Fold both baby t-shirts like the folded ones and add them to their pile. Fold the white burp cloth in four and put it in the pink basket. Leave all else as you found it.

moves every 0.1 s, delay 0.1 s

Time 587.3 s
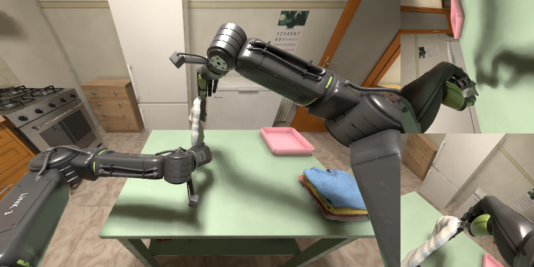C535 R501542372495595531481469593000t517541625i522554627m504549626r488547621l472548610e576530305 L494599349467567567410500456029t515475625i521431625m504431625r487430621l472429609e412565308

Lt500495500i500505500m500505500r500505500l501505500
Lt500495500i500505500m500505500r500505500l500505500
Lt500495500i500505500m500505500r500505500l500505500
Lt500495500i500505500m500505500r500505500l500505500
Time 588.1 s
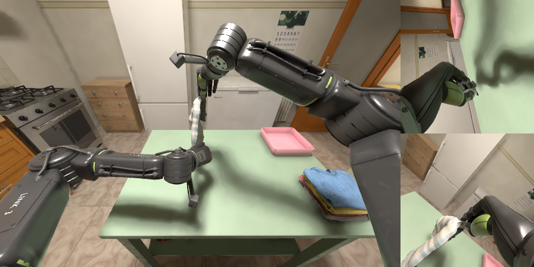C535 R501542372495595531481469593000t517541625i522554627m504549626r488547621l472548610e576530305 L494599349467567567410500456006t515464625i521444626m504443625r487443622l472441609e412565308

Lt500495500i500506500m500505500r500505500l500505500
Lt500495500i500507499m500505500r500505500l500505500
Lt500493499m500505500r500505500l500505500
Lt500494499m500506499r500505500l501504500
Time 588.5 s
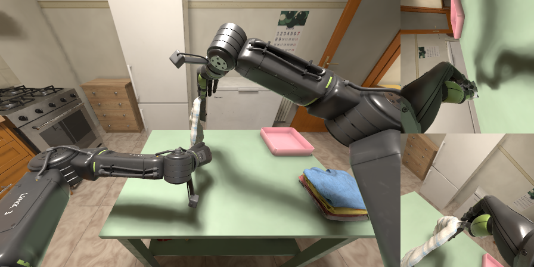C535 R501542372495595531481469593000t517541625i522554627m504549626r488547621l472548610e576530305 L494599349467567567410500456000t515462626i521448626m504448626r487449622l472447609e412565308

Lt502482493i498511496m500505497
Lt504466484i497520491m501508494
Lt507455474i497526487m501511493l500501500
Lt507457475
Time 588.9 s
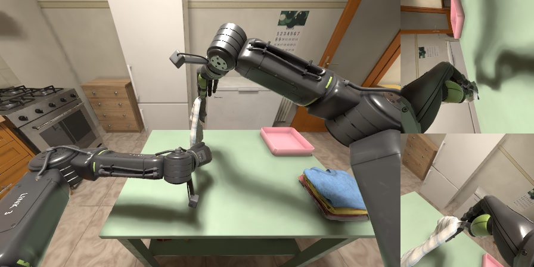C535 R501542372495595531481469593000t517541625i522554627m504549626r488547621l472548610e576530305 L494599349467567567410500456000t513459625i521449626m504449625r487453622l473451609e412565308

hold
hold
R501500500499499500500 L499498498498501500500
R503503502499497500500 L498496496496502499500
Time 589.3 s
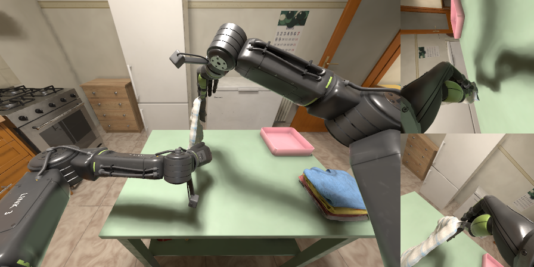C535 R501542372495595530481469593000t517541625i522554627m504549626r488547621l472548610e576530305 L494599348467567566410499457000t512458624i521449626m501449625r487453622l472451609e412565308

R505506504498494499500 L498493493493504499500
R507509506497492498500 L497492491491506499500e487489495
R509511508497491498500 L496491489489507498500e487486494
R509511508498490499500 L496490489489507498500
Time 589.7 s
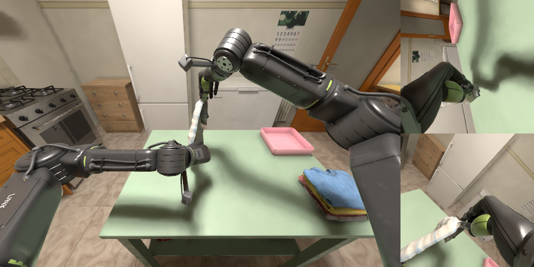C535 R503546375494596526472473592000t517541625i522554627m504549626r488547621l472548610e577532306 L493597345473575561407496463000t512458624i521449626m501449625r487453622l472451609e409562307

R509512508497490499500 L496490488489508498500
R509511509497490498500 L495489488489508498500
R509513509497491498500 L495489489488507498500
R508514509498491498500 L496489490488507498500
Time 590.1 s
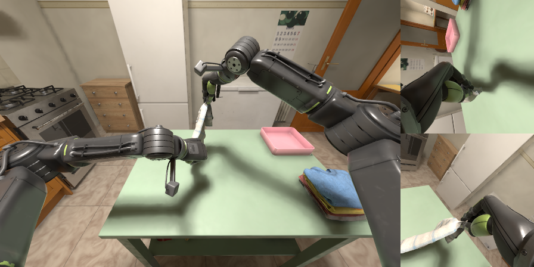C535 R507551379492598521458478588000t517541625i522554627m504549626r488547621l472548610e580536306 L491592340482585550403494475000t512458624i521450626m501449625r487453622l472451609e403557304

R509515508497491498500 L496488490489507498500
R508516507497491498500 L497486490489507498500
R507516506497490499500 L497486491489507499500
R507516505497490498500 L497486492488507499500
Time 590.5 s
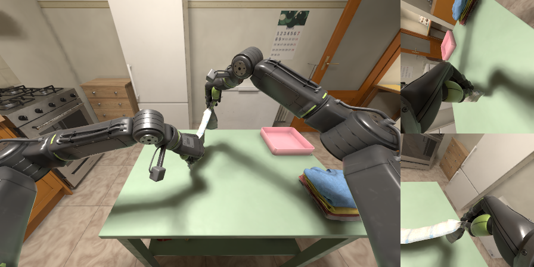C535 R510558382493599515446483582000t517541625i522554627m504549626r488547621l472548610e580541307 L490587336489592537401494486000t512458624i521450626m501449625r487453622l472451609e400554302

R507517504497491498500e498508502 L498485493488508498500
R506517503497491498500e499506501 L499485494489508498500
R506518502497491498500e497510502 L499485495489507498500
R506517501497490498500e496510502 L500486496489507498500
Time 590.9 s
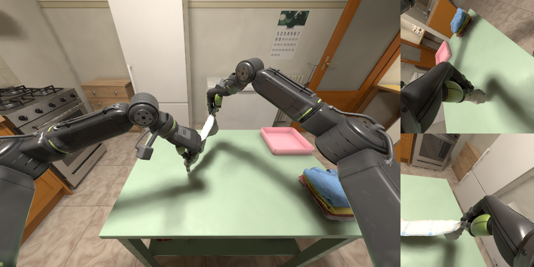C535 R513566384493599510434488574000t516541625i522554627m504549626r488547621l472548610e580545308 L489582333495598522400495499000t512457624i521450626m501449625r487453622l472451609e400553302

R505517501497490498500 L500487496489507498500
R504515501497491499500 L500486497489507498500
R503513499498492499500 L500489497490507499500
R503509499498494499500 L500492498492505499500
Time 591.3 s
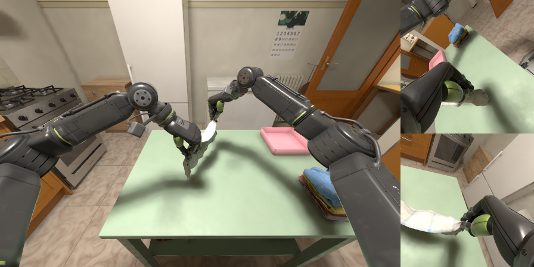C535 R515573385494600504424493565000t516541625i522554627m504549626r488547621l472548610e578549309 L489577331500600506400499510000t512457624i521450626m501449626r487453622l472451609e402553303

R502505499499496499500 L500495498496503500500
hold
L500499499500500500500
hold
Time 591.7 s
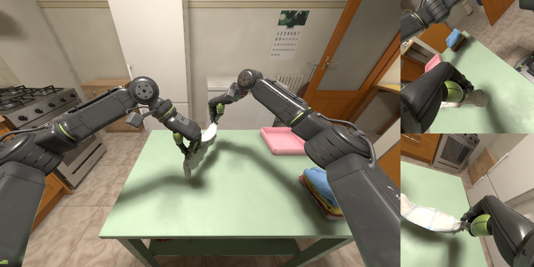C535 R515576385495600503421495561000t516541624i522554627m504549626r488547621l472548610e577550309 L489575330500600500401500514000t512457624i521450625m501449626r487453622l472451609e404553305

hold
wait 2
R501503499 L501503498
R502507499 L501508498500501501500
R503513498500499499500 L502513498500502501500
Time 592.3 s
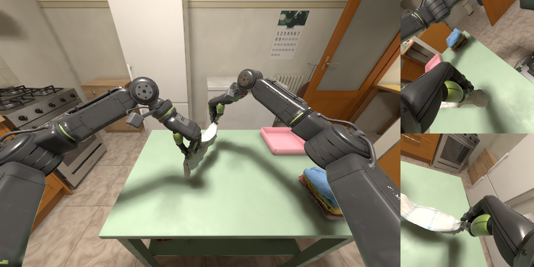C535 R515576385495600503421495561000t516541625i522554627m504549626r488547621l472548610e577551309 L489576331500600500401500513000t512457624i521450625m501449626r487453622l472451609e404553305

R504517498500498499500 L504516497500502501500
R506519498500498500500 L505518496500502501500
R507518498501498500500 L506518496500502502500
R508517496 L508518495e504504502
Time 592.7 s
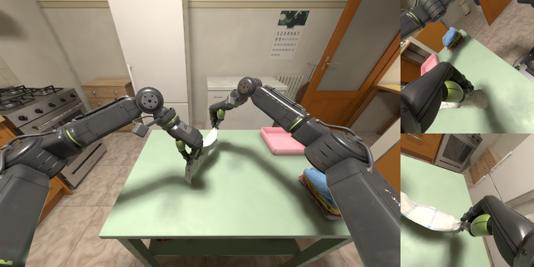C535 R517583384496600502420495559000t516541624i522554627m504549626r488547621l472548610e579555309 L491583330499600500401499516000t512457624i521450625m501449626r487453622l472451609e405556305

R509517495 L509517494501501502500
R510516494 L510516494501500503500
R511516493 L511515493501500503500
R511514493 L512515494501500503500
